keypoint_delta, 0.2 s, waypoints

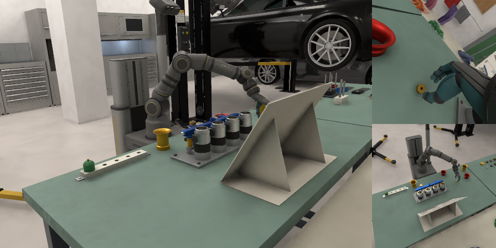R 361 367 1359, -1 100 -1, 71 0 -70, 35, tips 12 16 104, 18 63 105, 4 63 105. Base. Camera 419, -1 28 96, 100 4 0

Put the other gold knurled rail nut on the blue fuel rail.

R504509504498501504505501499t500500500 B500500500
